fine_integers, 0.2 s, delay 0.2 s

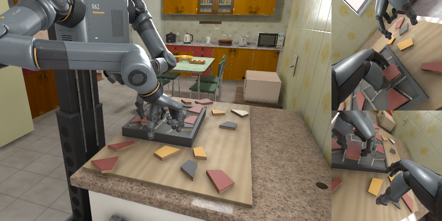R 520 -206 103, -1 -2 -100, 34 94 -2, 79, tips 17 -1 124, 28 95 125, 6 95 125, -13 40 66. L 398 -103 82, -3 6 -100, -99 -17 2, 41, tips 17 -17 124, 26 -74 125, 6 -74 125, -13 -42 57. Base. Camera 847 -752 414, -47 80 -36, 86 51 2
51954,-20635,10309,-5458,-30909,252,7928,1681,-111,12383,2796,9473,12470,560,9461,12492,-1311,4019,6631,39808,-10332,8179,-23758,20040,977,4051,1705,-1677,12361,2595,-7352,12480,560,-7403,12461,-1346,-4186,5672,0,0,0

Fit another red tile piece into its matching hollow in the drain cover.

51936,-20627,10311,-5458,-30908,247,7928,1696,-100,12387,2775,9496,12467,560,9482,12493,-1327,3974,6599,39814,-10337,8034,-23812,20130,1012,2588,1812,-3097,12153,2503,-6629,12365,560,-6668,12265,-1327,-4115,5752,3,0,3
